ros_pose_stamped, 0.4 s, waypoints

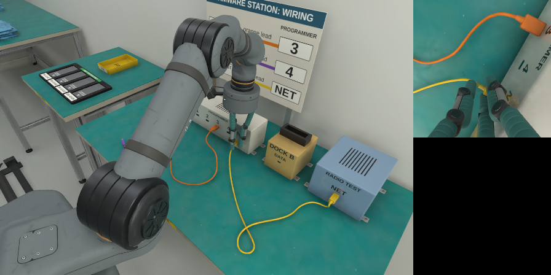R 637 73 53, -5 0 -100, 38 93 -2, 18. Base. Camera 113 -318 611, 55 54 -64, 70 -71 0
pose: {position: {x: 0.6365, y: 0.0726, z: 0.0532}, orientation: {x: -0.192, y: -0.981, z: 0.007, w: 0.025}}
gripper: {position: 0.0181}
base: {forward: 0.0000, left: 0.0000, turn_left: 0.000}

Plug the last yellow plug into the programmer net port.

pose: {position: {x: 0.6528, y: 0.0730, z: 0.0532}, orientation: {x: -0.190, y: -0.982, z: 0.003, w: 0.014}}
gripper: {position: 0.0001}
